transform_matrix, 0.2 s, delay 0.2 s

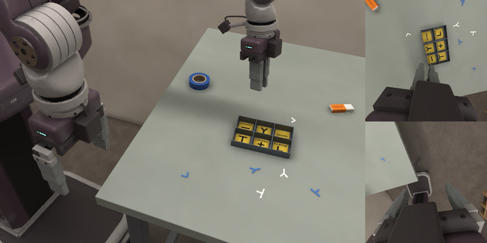R 412 -189 198, 0 0 -100, 0 -100 0, 94. L 577 252 122, 17 -12 -98, -24 -97 8, 14. Camera 719 -446 632, -32 66 -68, 89 45 1
right matrix: 1.000 0.000 -0.001 0.412 0.000 -1.000 0.000 -0.189 -0.001 0.000 -1.000 0.198; gripper: 0.094
left matrix: 0.957 -0.238 0.166 0.577 -0.220 -0.968 -0.119 0.252 0.189 0.078 -0.979 0.122; gripper: 0.014

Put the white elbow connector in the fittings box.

left matrix: 0.834 -0.438 0.335 0.638 -0.381 -0.897 -0.224 0.285 0.398 0.059 -0.915 0.068
